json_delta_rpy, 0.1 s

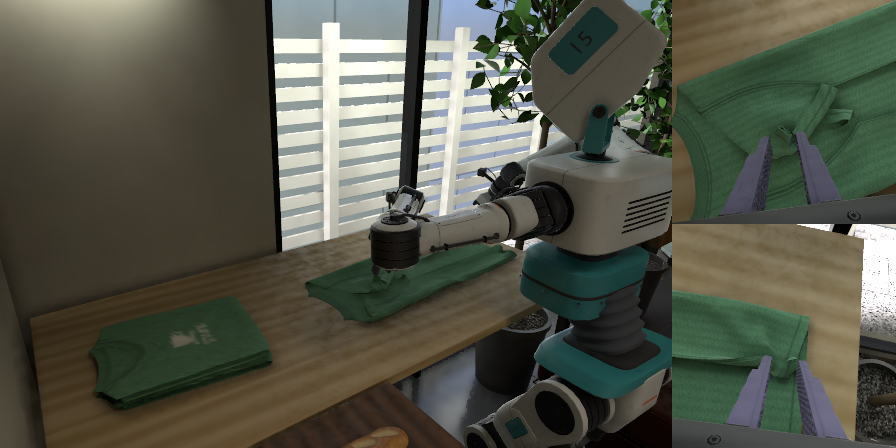R 540 -143 65, 51 7 -86, 14 -99 0, 30. L 407 331 81, 44 -5 -90, -10 -99 0, 30. Base. Camera -527 1028 658, 81 -47 -36, -51 -86 0

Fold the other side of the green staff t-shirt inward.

{"right": {"position": {"x": 0.4, "y": 0.1, "z": 6.0}, "rotation": {"roll": -0.3, "pitch": 1.9, "yaw": -0.2}}, "left": {"position": {"x": 1.4, "y": 0.8, "z": 5.8}, "rotation": {"roll": 0.3, "pitch": 2.2, "yaw": 0.2}}}
